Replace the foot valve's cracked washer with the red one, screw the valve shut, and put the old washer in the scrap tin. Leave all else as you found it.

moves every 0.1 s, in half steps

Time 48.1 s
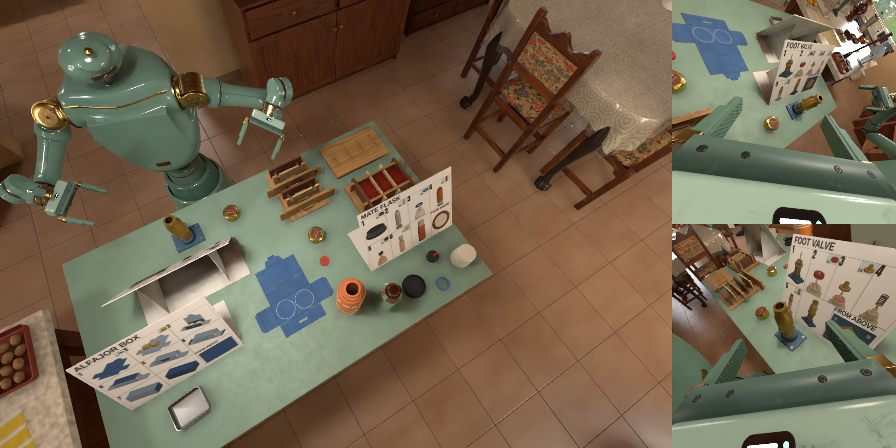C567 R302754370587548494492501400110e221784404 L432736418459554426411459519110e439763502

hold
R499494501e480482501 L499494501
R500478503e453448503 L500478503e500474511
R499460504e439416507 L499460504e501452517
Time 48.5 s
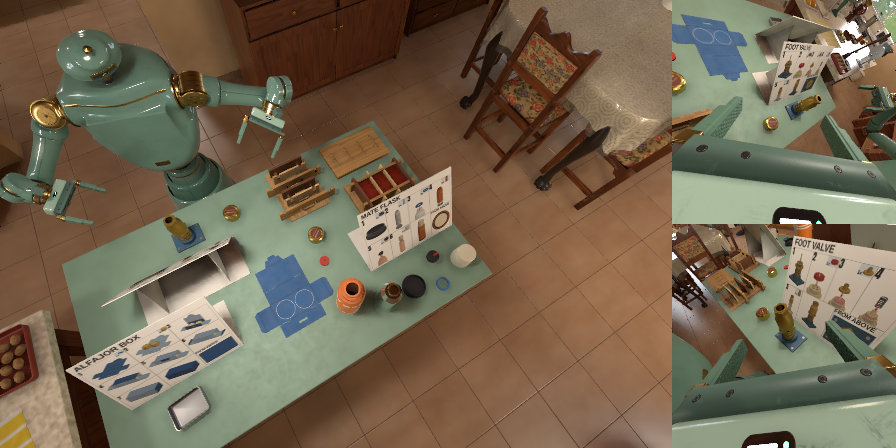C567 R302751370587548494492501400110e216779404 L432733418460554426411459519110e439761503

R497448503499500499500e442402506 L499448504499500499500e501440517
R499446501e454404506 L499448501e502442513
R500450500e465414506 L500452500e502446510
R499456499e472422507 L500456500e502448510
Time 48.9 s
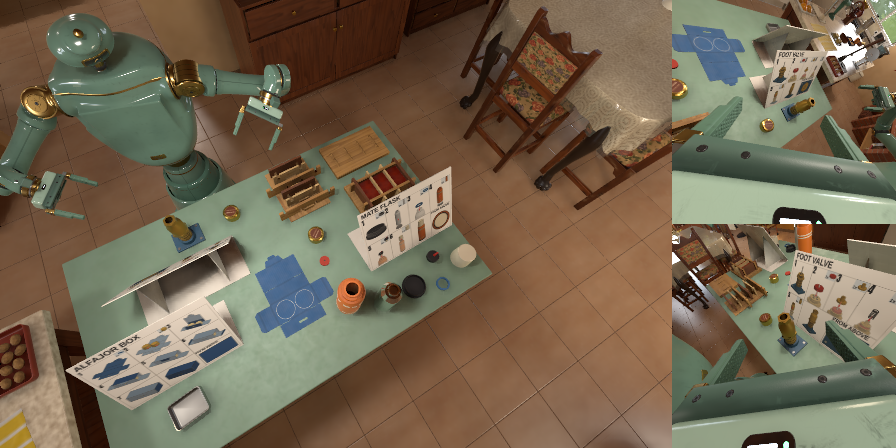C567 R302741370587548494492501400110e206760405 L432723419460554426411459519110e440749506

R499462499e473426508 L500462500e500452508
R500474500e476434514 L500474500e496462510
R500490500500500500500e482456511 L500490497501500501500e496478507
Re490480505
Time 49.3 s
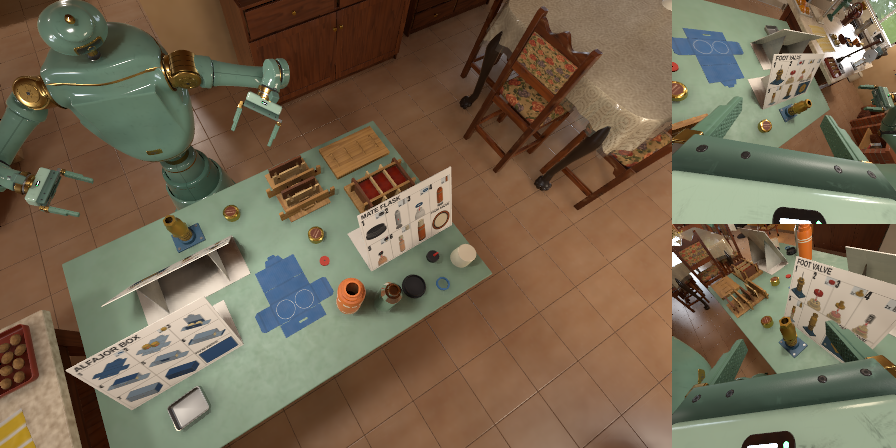C567 R302736370587548494492501400110e202746407 L432718418459554426411459519110e439741507

hold
hold
hold
B500501500
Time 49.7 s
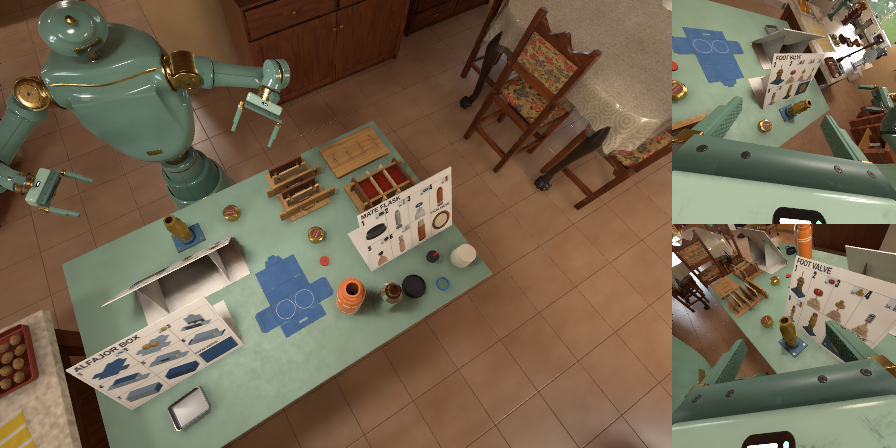C567 R302736370587548494492501400110e201746407 L432718418459554426411458519110e439741507

R500498500 B500506498
B501514494
B501524490
B501533487
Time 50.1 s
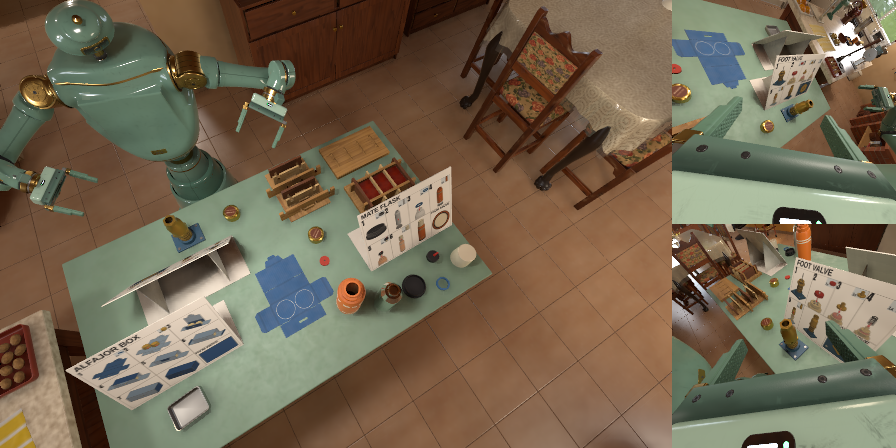C567 R306736371587548492490501400110e205746410 L437718417458554427411459520110e445741506

L506500503 B502540484
B502545481
B503549479
B503552479
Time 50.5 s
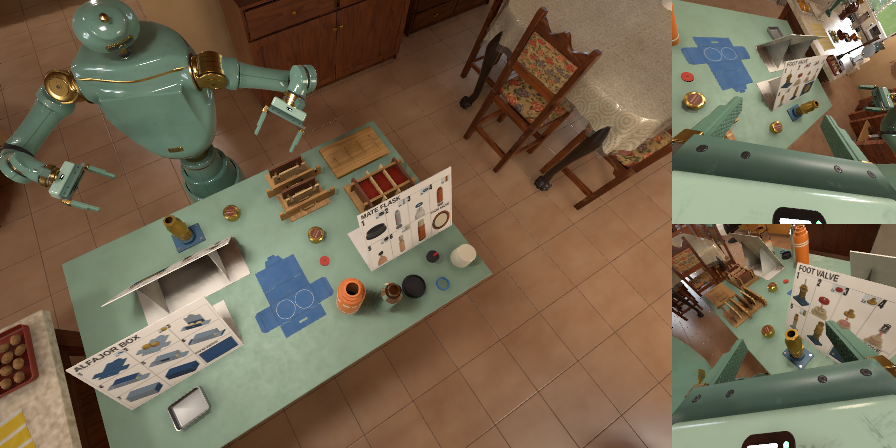C567 R319736375587548487485501401110e220746419 L453718413454554430413459525110e464741502

B503553479
B502552479
B502549480
B502544482
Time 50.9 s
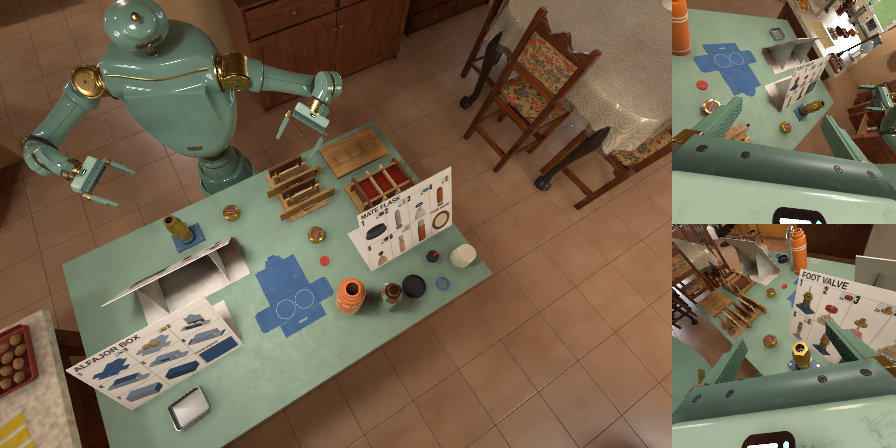C567 R334736378586548482479501402110e237746428 L470718409450554432414458530110e486741497

B502538485
B502530488
B501521492
B500512495
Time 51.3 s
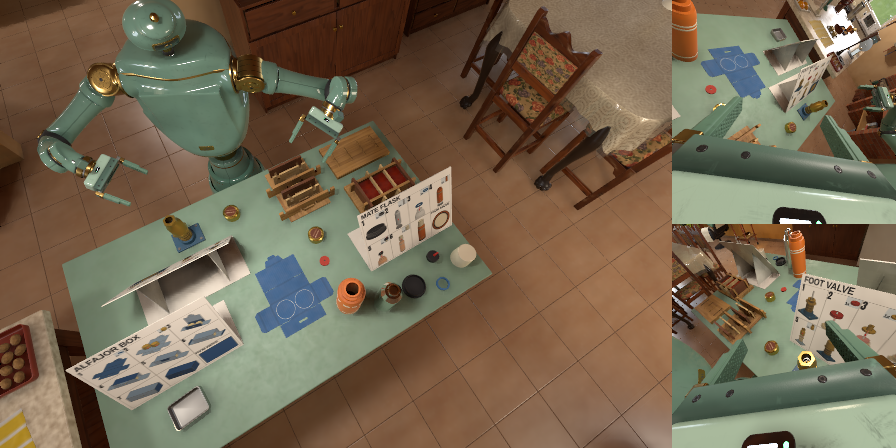C567 R342736379585548479476501403110e248746433 L478718405448554434415458533110e499741493

hold
hold
hold
hold
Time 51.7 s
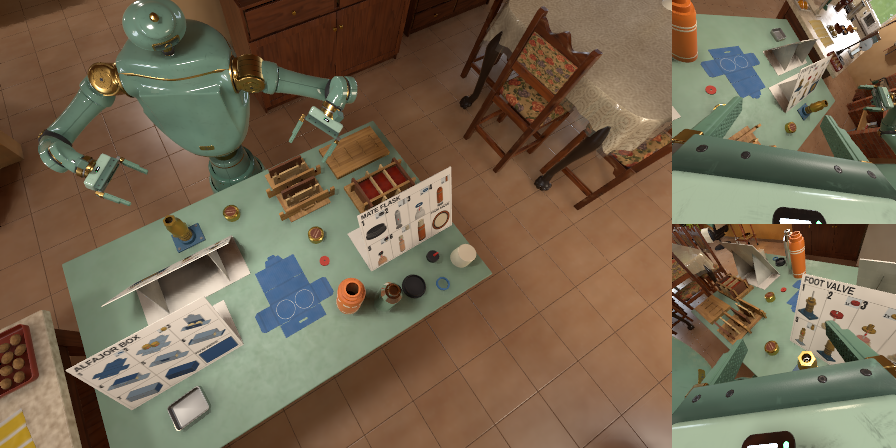C567 R342736380585548479476501403110e249746433 L478718405448554434415459533110e500741492

hold
hold
hold
hold
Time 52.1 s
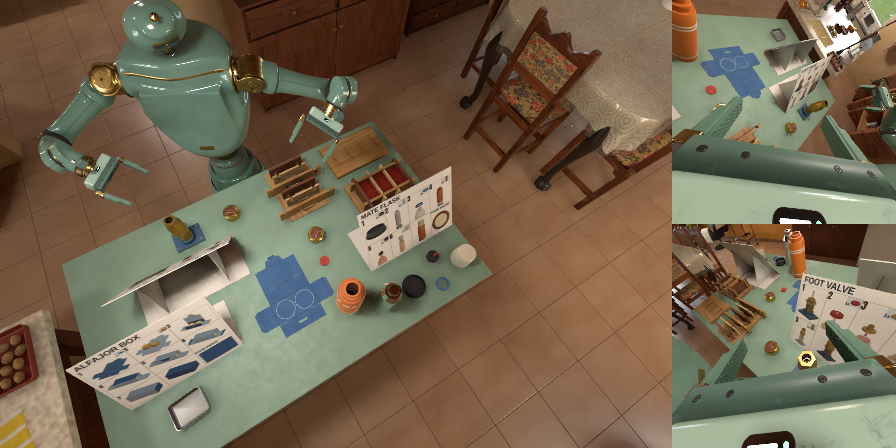C567 R342736380585548479476501403110e249746433 L478718405448554434415459533110e500741492

hold
R501508499521512503460 L487516493501502496460
R504518496543526507460 L470536486501504490460
R507530490564542513472 L452556475501506487460
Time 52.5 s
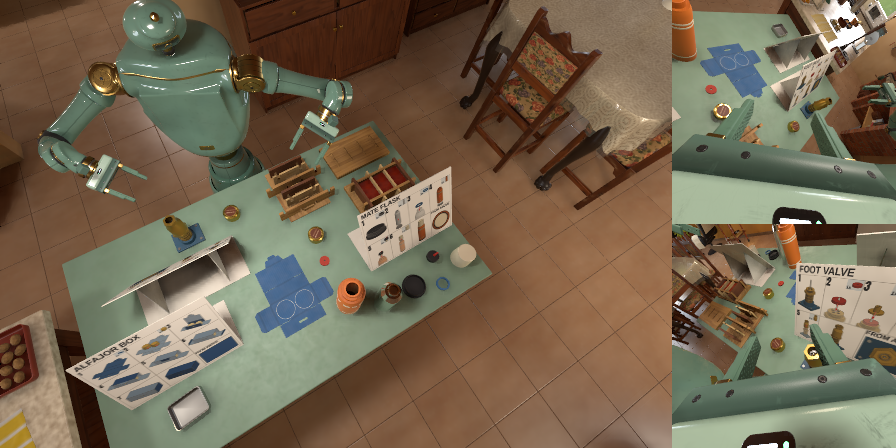C567 R342739379581555480464519409070e249745431 L474723403449557435414462535070e500741492

R507536490578554515500 L444568470502506483481
R508538488583564517500 L436576466504508481500
R507540490581572518500 L434580466504508481500
R505540488576578521500 L434580466502510483500
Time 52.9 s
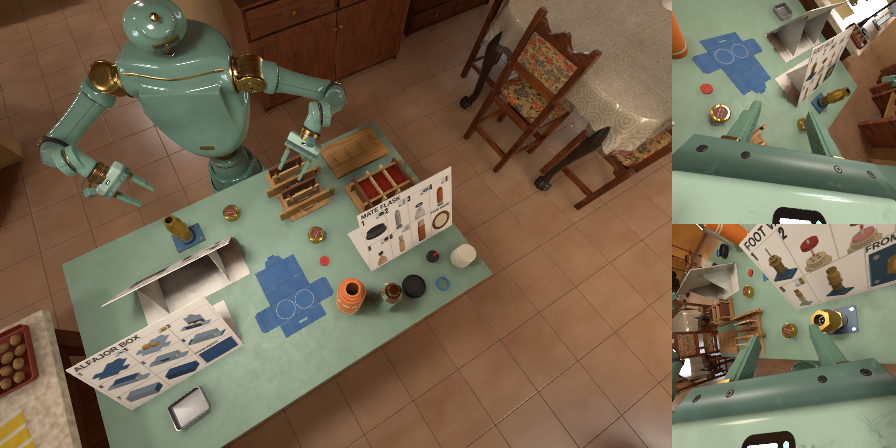C567 R344746377567573483431552450068e255741423 L463737396453564439412471538062e500741491

R505538488570580521500e545488454 L435576467502510483500
R505532491557574520500e545492460 L441568470502508483500
R504528493546566518500 L447558475502508486500e516446468
R504524493540562518500 L452552478502508489500e511454461
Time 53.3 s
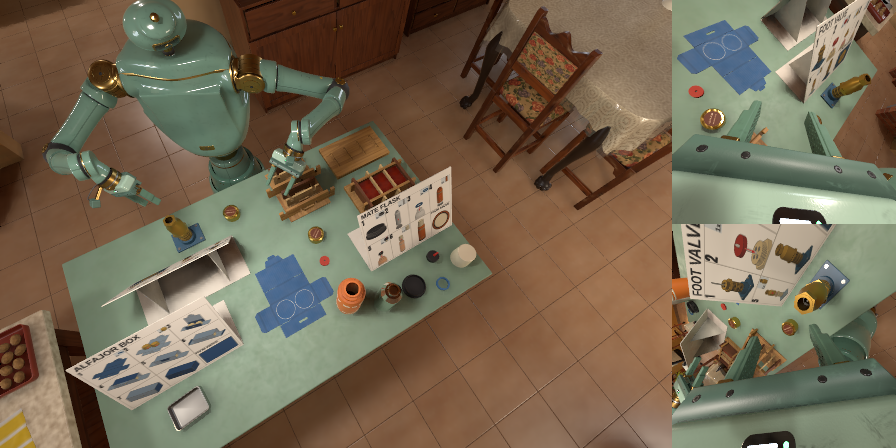C567 R345754375548587488414549516068e264739415 L451752390458571444411481543062e503732485

R504524493538566518500 L454554479502506489500e497504451
R504526493533570520500 L455558475501506487500
R504528493533574523500 L448562471502508486500
R505530491532586527500e540470469 L442568468504510484500
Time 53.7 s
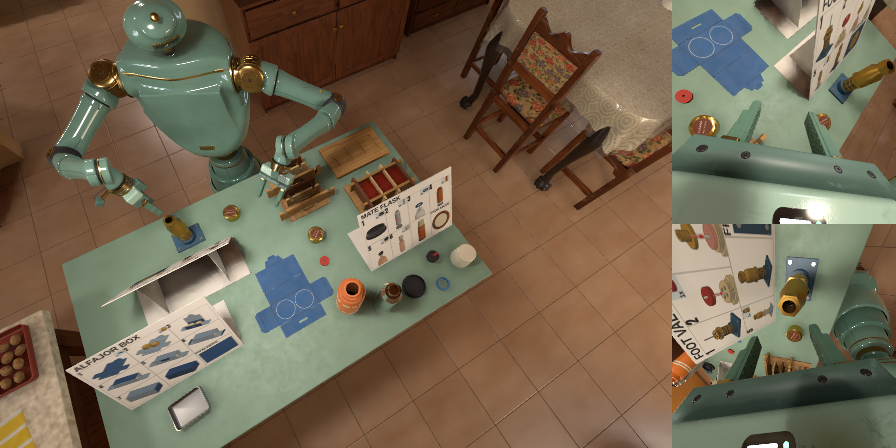C567 R346760373527596494436523573068e272737409 L440766383463577448412490547062e500739473

R505534491529596530500e538452467 L435572467505510483500
R504536490524600533500e543448469 L435574467505510483500
R502540491518588530500e540456474 L442566471504510484500
R503546494509560519500e529482486 L457552479502508489500
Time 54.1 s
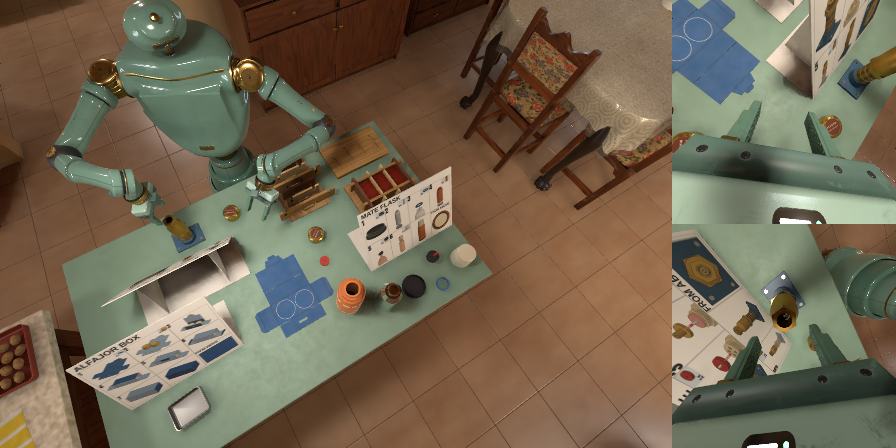C567 R347767371504600499487502599068e281728403 L429780377468582453415497553062e491751458

R501544499503532511500 L473534485501504493500
R500528503 L487516493500502494500
L496504499
R500500500 L501498501500500500500
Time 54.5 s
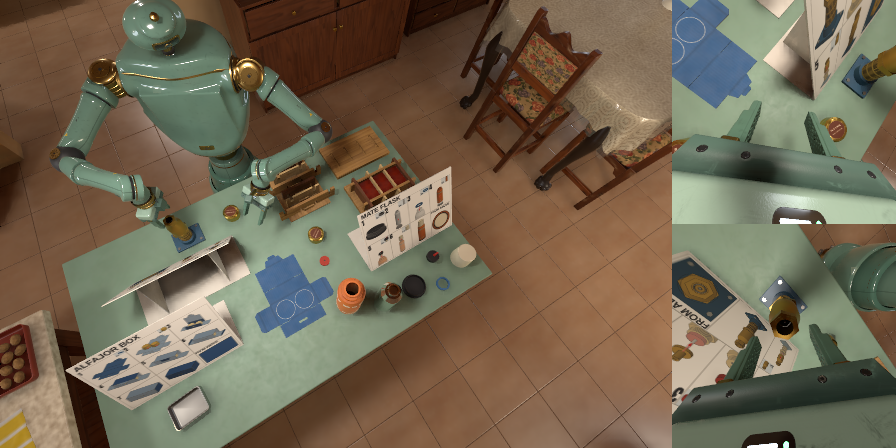C567 R347774371499600500501500600068e283729402 L425785375471584454416501555062e487754454

hold
hold
L499500501
hold
hold
R500498503
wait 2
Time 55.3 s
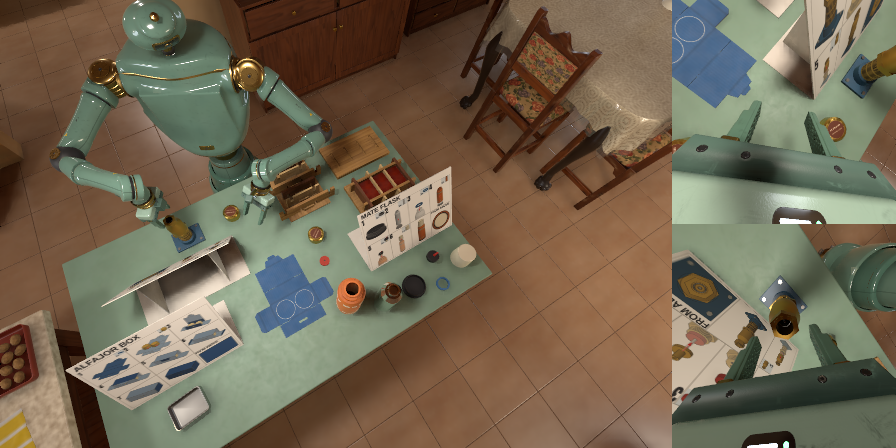C567 R347774371500600500501500600068e283729402 L425785375470584454416500555062e487754455

R500514503
R499530504
R497536503
R499532501
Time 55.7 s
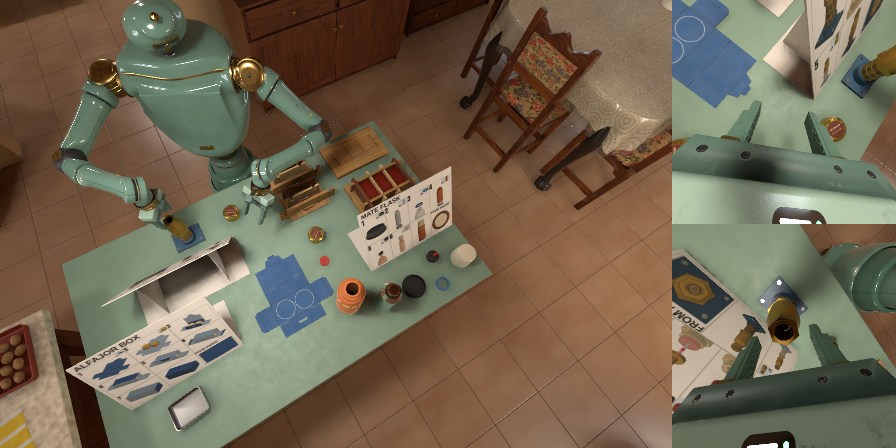C567 R347778371500600500501500600068e282732403 L425785375470584454416500555062e487754455

R499530501
R500528500
R500520500
R500510503
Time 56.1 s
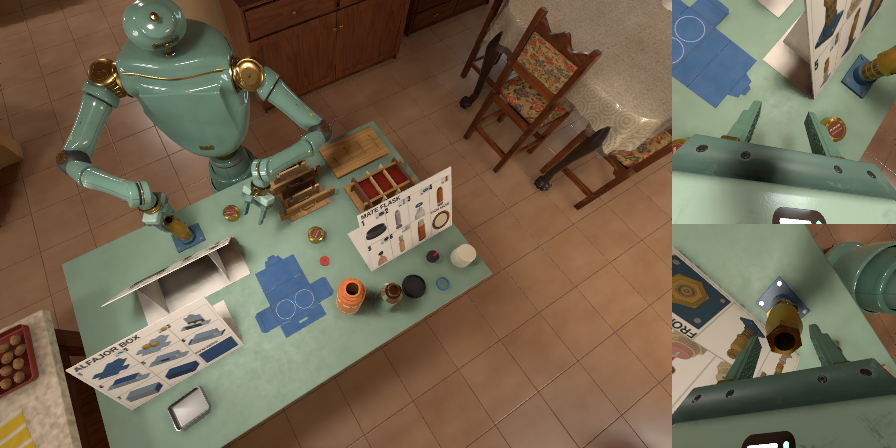C567 R347784371500600500501500600068e283735404 L425785375470584454416500555062e487754455

Re496494499
R500500500
hold
R500500500500500500460
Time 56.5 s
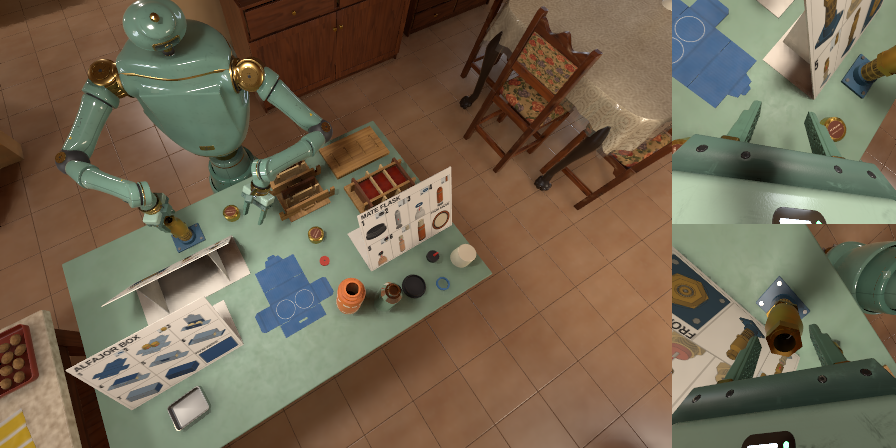C567 R347785371500600500501500600068e282734404 L425785375470584454416500555062e487754454

R500500503500498500460
R500500503500498500460
R499500501500500500490
R499500501500500500490
R499500501500500500490
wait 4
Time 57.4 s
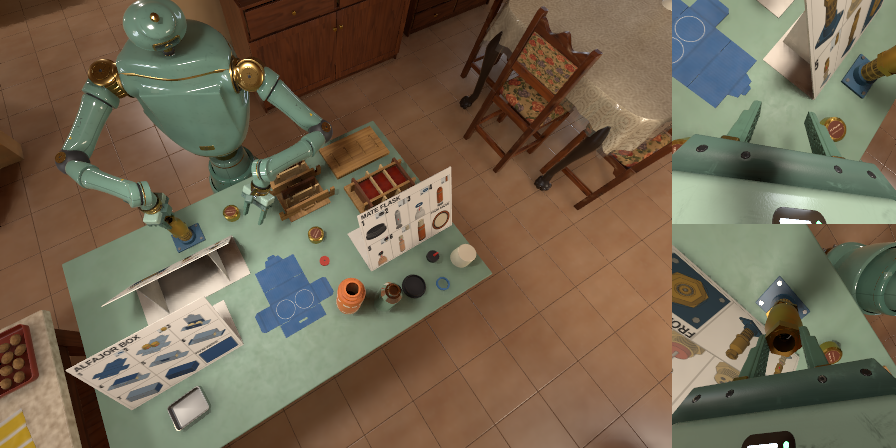C567 R347785371500600500500500600042e282734404 L425785375470584454416500555062e487754454

R500498500500486500500
R499498501500468500500
R499498501501444499500
R499498501501426499500
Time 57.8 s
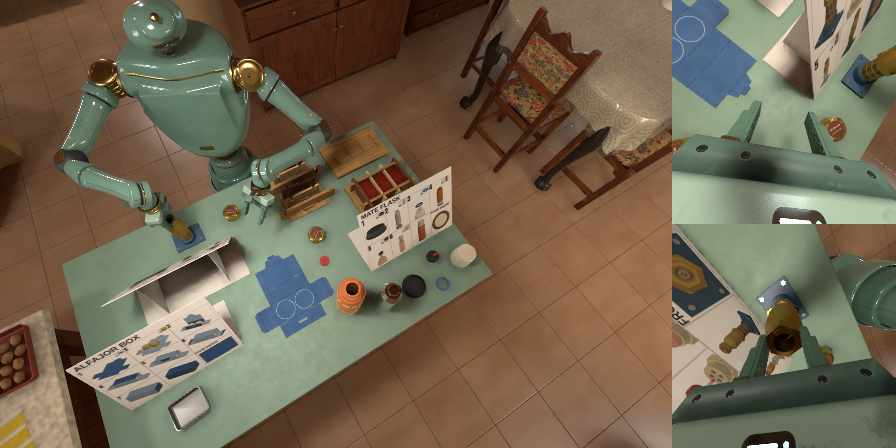C567 R347785371500600500480500598042e282733403 L425785375470584454416500555062e487754454

R499498501501408499500
R499498501501396499500
R499498501501388499500
R499498501501386499500
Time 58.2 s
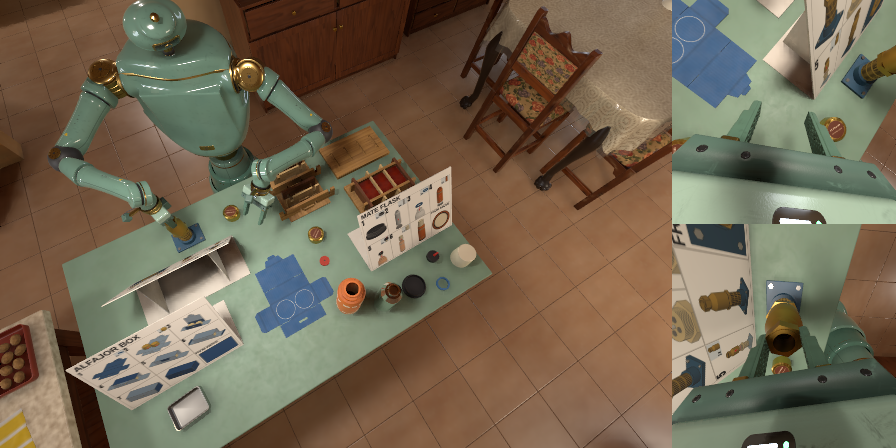C567 R347785371500600500420500560042e281727402 L425785375470584454416500555062e487754454

R497498503501388499500
R497498503501388499500
R497498503501386499500
R497498503500386497500
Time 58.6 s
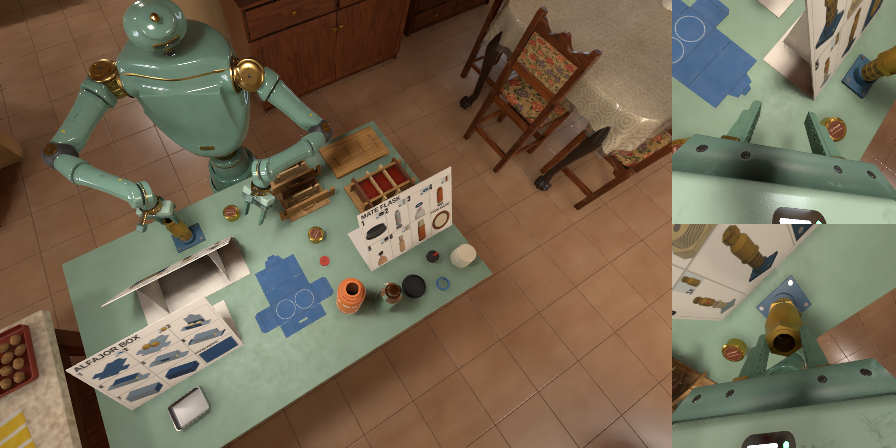C567 R347785371500600500402500482042e282722401 L425785375470584454416500555062e487754454

R497498503500386497500
R497498503501388499500
R497498503501388499500
R497498503501388499500
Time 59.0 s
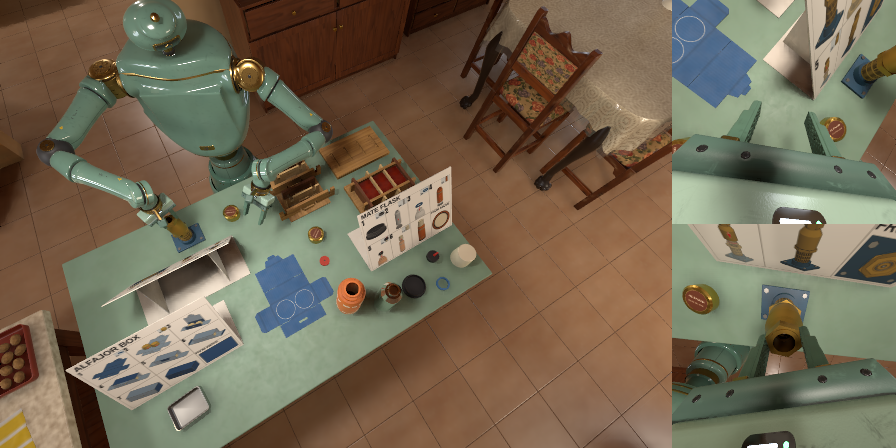C567 R347785371500600500446499416042e282717401 L425785375470584454416500555062e487754454

R496498502501388499500
R496498502501388499500
R496498502501386499500
R496498502501386499500
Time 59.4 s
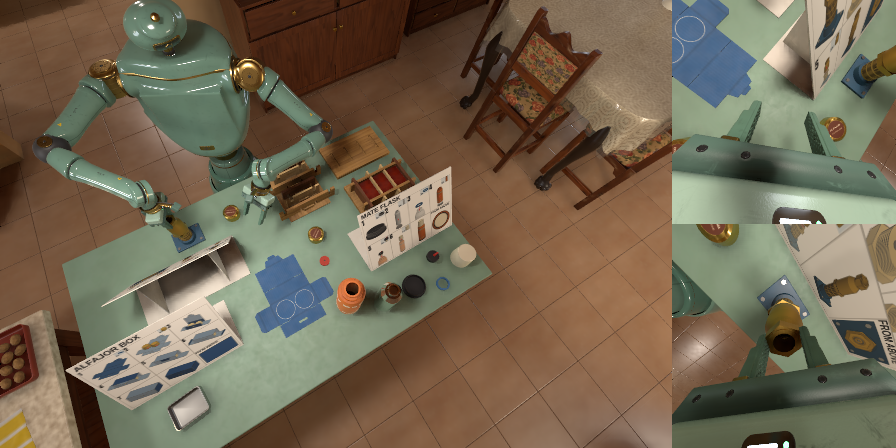C567 R347784371500600499514499401042e283712400 L426785375470584454416500555062e487754454

R496498502501386499500
R496496502501388499500
R496494502501388499500
R496494502500388500500
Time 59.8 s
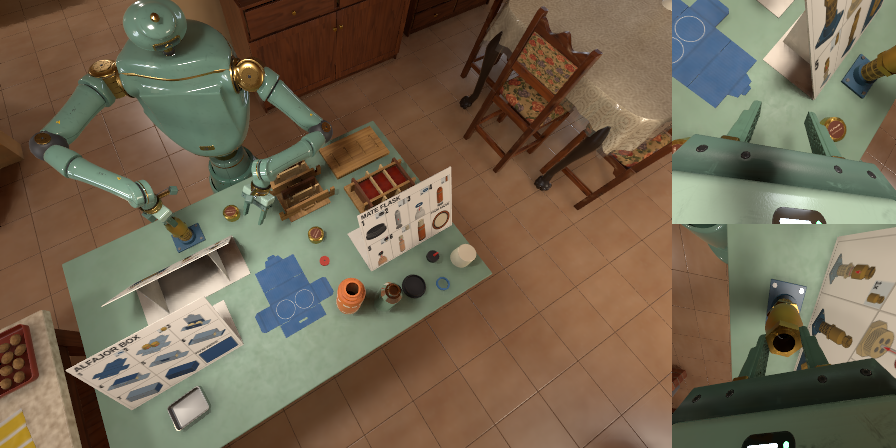C567 R347784371500600500582500443042e284709400 L425785375470584454416500555062e487754454

R497492500500392500500
R497490500500402500500
R497490500500438500500
hold
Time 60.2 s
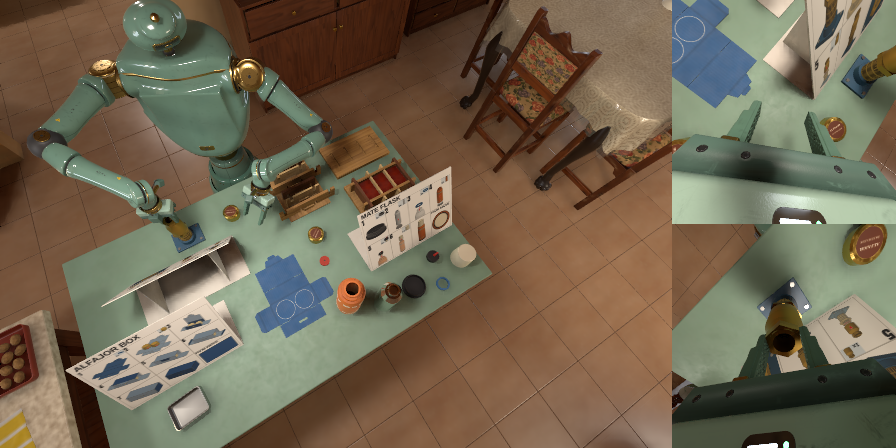C567 R347784371500600500599500515042e285706400 L425785375470584454416500555062e487754454

R497490500500496500500
hold
hold
R497496500500502500515
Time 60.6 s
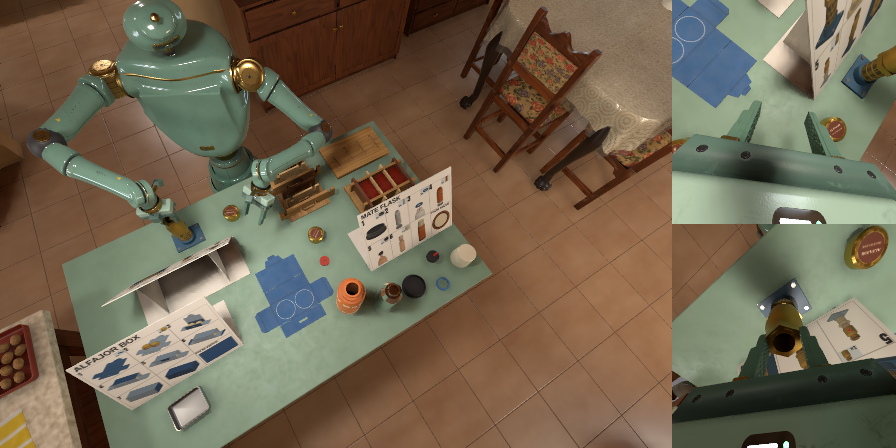C567 R347784371500600500599500517042e285706400 L425785375470584454416500555062e487754454

R497498500500508500514
R497500500500542500500
R500502500500580500500e494518500
R501500501500606500500
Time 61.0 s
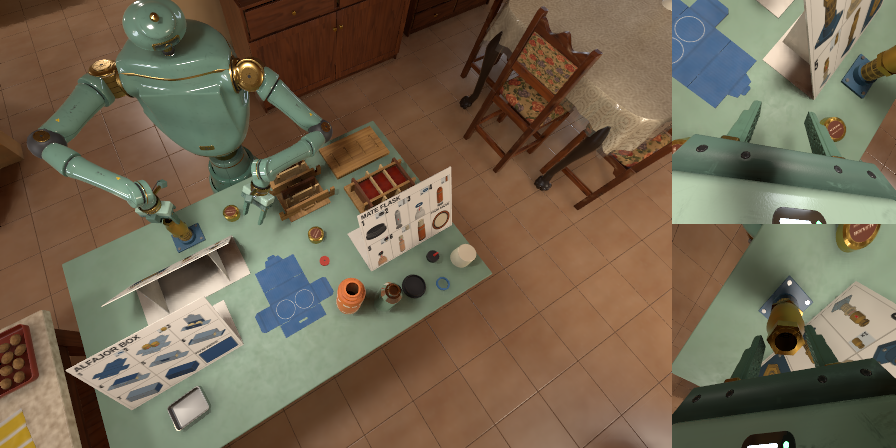C567 R346784371500600500599500487056e284707400 L425785375470584454416500555062e487754454

R501500501500618500500
R499500501500622503500
R500498500500622503500
R500498500499624501500
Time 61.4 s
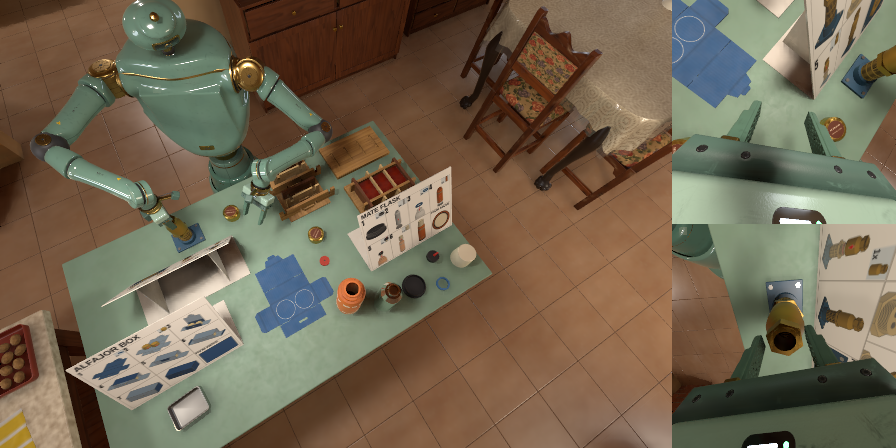C567 R346784371499600500564501423056e283711400 L425785375470584454416500555062e487754455

R499500501499624501500
R500500500499624501500
R501500501499622501500e492528503
R501498501499624501500
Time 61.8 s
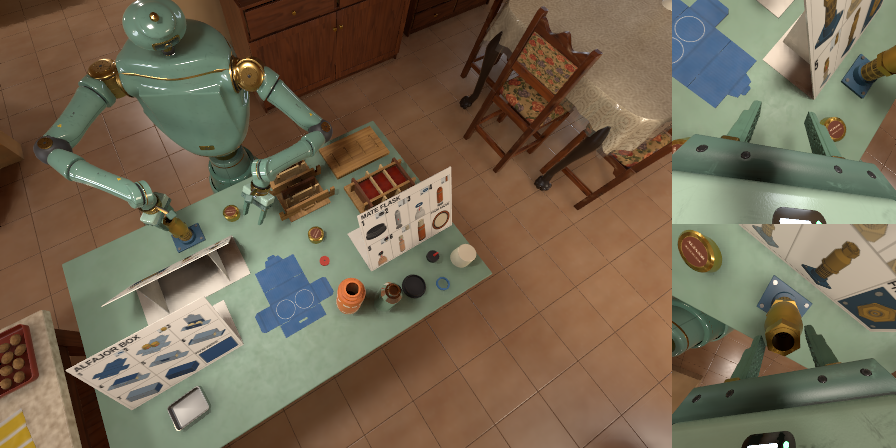C567 R347784371500600500468500405056e282715401 L425785375470584454416500555062e487754455

R499498501500624500500
R499498501500624500500
R499500501499622501500
R500500500500624503500
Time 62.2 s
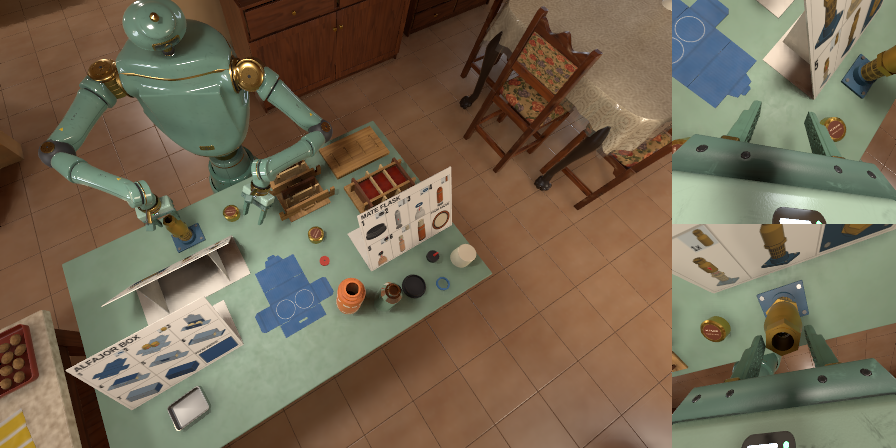C567 R347784371500600500411500455056e281721401 L425784375470584454416500555062e487754454

R500500500500624503500
R500500500499622501500
R501500501499622501500
R500498503499624501500
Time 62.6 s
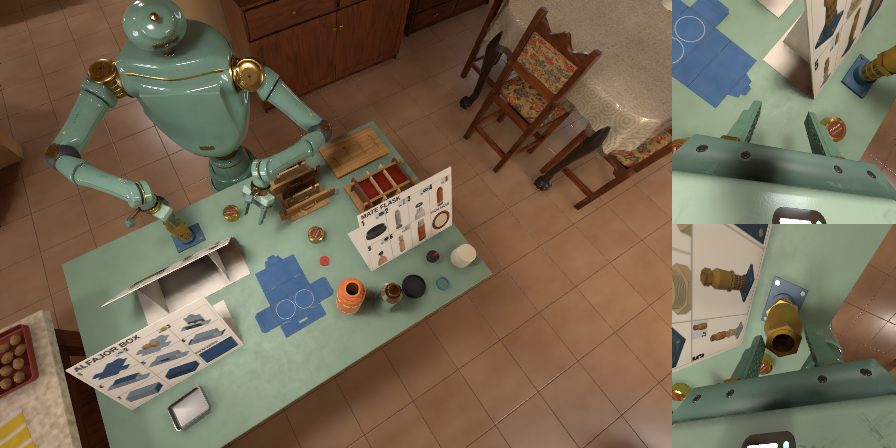C567 R347784371500600500409500542056e281726402 L425785375470584454416500555062e487754454

R500498500500624500500
R500500500500624500500e505536507
R500500500501620501500
R500500503501606501500
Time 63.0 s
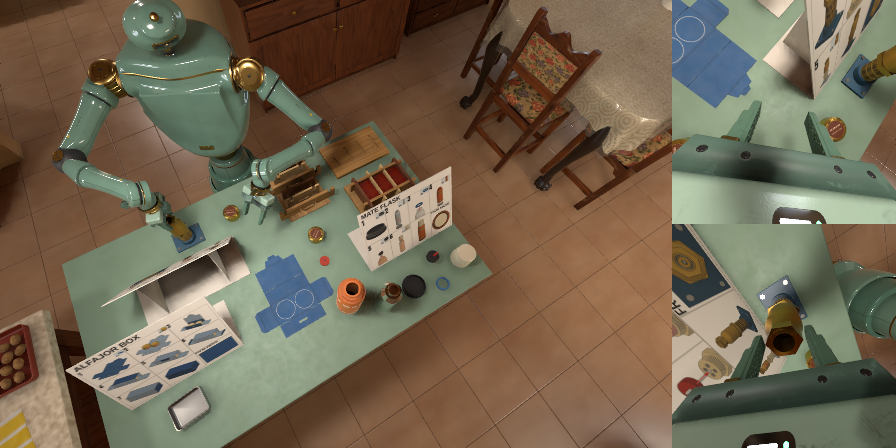C567 R347784371500600500487500599056e282733403 L425784375470584454416500555062e487753455

R499500501500586503500e501510501
R500500500499560501500
R500498500500536500460
R500500503500516500460
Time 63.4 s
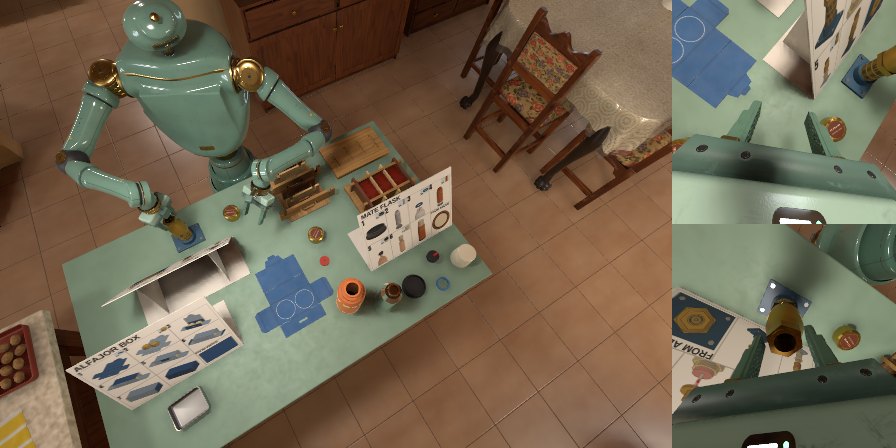C567 R347784371500600500533500594056e282735404 L425785375470584454416500555062e487754454

R500500503500504500460
R500500500500500500490
R500500500500492500490
R500498500500458500490
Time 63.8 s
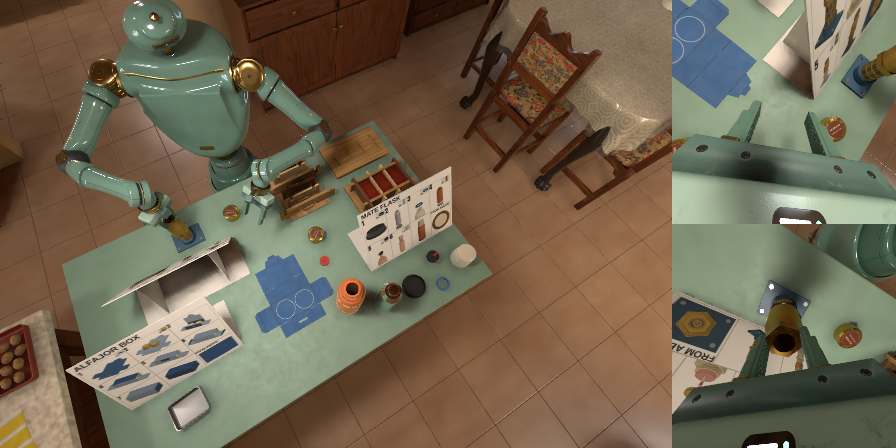C567 R347784371500600500535500594042e282735404 L425785375470584454416500555062e487754454

R500498500500418500500
R500498500500390500500
R500498500501380499500
R499498501501378499500
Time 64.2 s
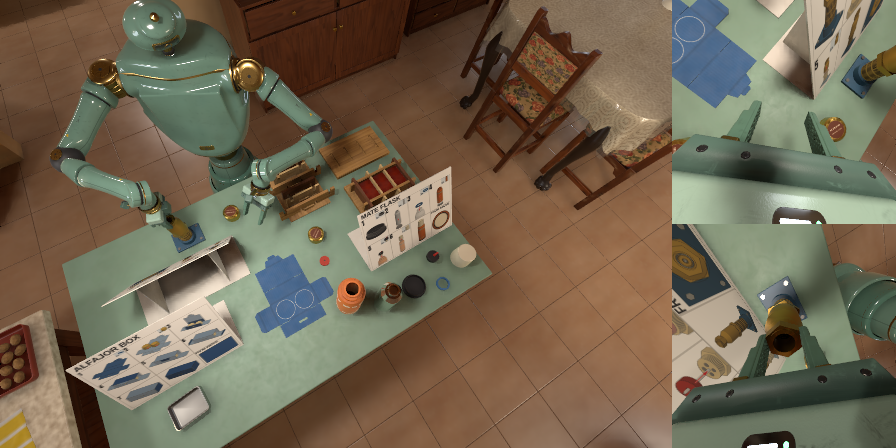C567 R347784371500600500464500593042e282729403 L425785375470584454416500555062e487754454

R500498503501378499500
R500498503501378499500
R500498503501376499500
R499498504501376499500
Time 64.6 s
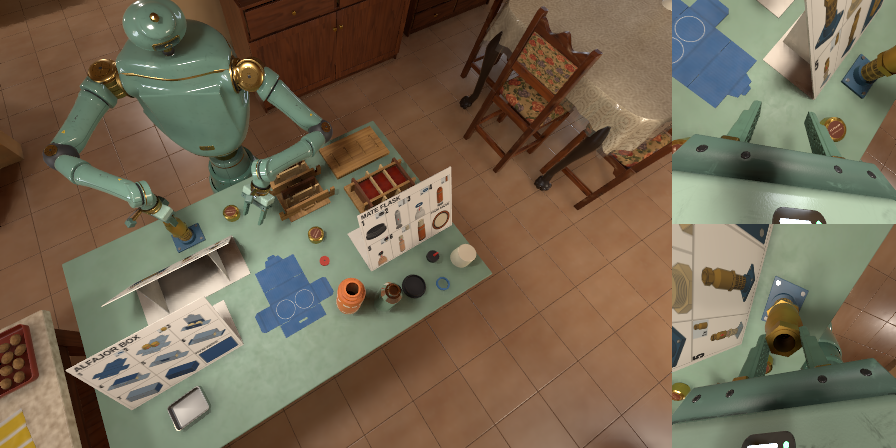C567 R347784371500600500409500541042e282723401 L425785375470584454416500555062e487754454

R499498504501376499500
R499498504501376499500
R497498503501376499500
R496498504501378499500
